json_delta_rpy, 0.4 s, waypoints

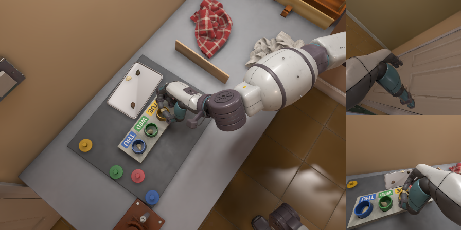R 767 103 71, 15 48 -87, 97 -25 3, 1, tips 24 42 133, 27 71 135, 9 55 81. L 493 657 439, 92 36 -18, 40 -81 43, 119, tips 21 14 152, 30 -130 154, 6 -130 154. Base. Camera 551 271 870, 22 -22 -95, -62 -78 4

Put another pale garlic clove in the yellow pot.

{"right": {"position": {"x": -1.8, "y": 0.5, "z": -9.7}, "rotation": {"roll": -0.5, "pitch": 0.5, "yaw": 0.0}, "grip": 0.02, "thumb": {"thumb_x": 0.1, "thumb_y": -1.4, "thumb_z": -0.5}, "index": {"index_x": 0.0, "index_y": 1.2, "index_z": 0.3}, "middle": {"middle_x": 0.0, "middle_y": 0.0, "middle_z": -0.5}}, "left": {"position": {"x": -0.1, "y": -0.2, "z": 0.1}}, "base": {"forward": 0.0, "left": -0.1, "turn_left": 0.0}}
